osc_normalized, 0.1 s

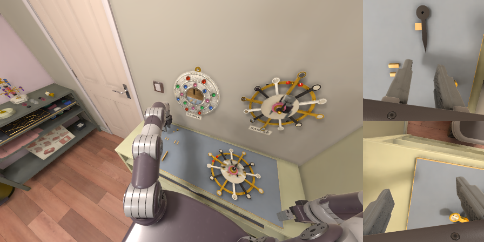R 293 -389 916, 0 0 -100, -34 94 0, 94. L 565 411 873, 3 2 -100, 98 -20 3, 34. Base. Camera 17 33 1609, 64 29 -71, 41 -91 0

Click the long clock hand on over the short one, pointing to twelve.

[0.000, -0.009, -0.004, 0.005, 0.000, 0.000, -0.99, -0.001, -0.009, 0.004, 0.006, 0.000, 0.000, 0.27, 0.000, 0.085, 0.000]
